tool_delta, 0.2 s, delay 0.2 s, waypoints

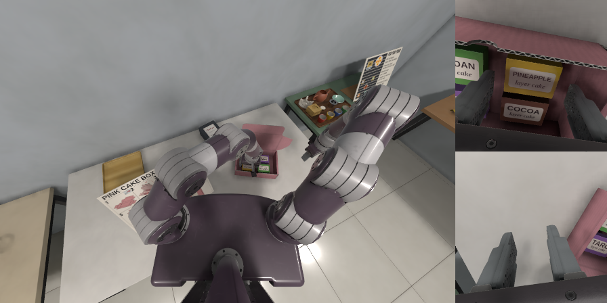R 416 695 371, -2 100 5, -91 1 -42, 38. L 121 814 379, 1 99 14, -99 0 12, 84. Base. Head 0 60. Camera 869, 0 87 50, 100 0 0

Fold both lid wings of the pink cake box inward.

R499501499500500500503 L493502458499500500497 B500500500
